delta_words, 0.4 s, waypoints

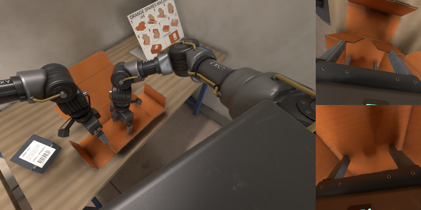R -180 669 349, -17 97 -19, 74 0 -68, 99. L -255 584 274, 5 100 -5, -74 7 67, 108. Base. Camera 686, 0 82 58, 100 0 0

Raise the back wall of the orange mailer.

R down 16 tipaway 0 close 1 L right 11 down 13 near 10 tipnear 2 tipright 2 close 1 B500500500
